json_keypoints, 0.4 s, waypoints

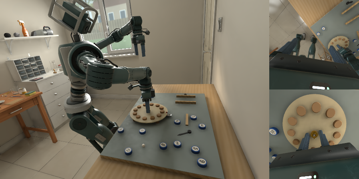R 304 -363 58, 0 0 -100, 40 91 0, 33. L 410 -76 325, 0 0 -100, 0 -100 0, 110. Base. Camera 30 -1015 453, 29 89 -36, 93 -35 -13
{"right": {"points": [303.8, -363.2, 178.5, 292.8, -387.4, 58.5, 314.3, -338.8, 58.5]}, "left": {"points": [409.8, -75.8, 444.5, 409.9, -140.8, 324.6, 409.7, -10.8, 324.5]}, "base": [0.0, 0.0, 0.000]}

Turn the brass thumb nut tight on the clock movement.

{"right": {"points": [304.1, -363.6, 178.6, 300.5, -373.0, 58.6, 307.2, -354.0, 58.6]}}
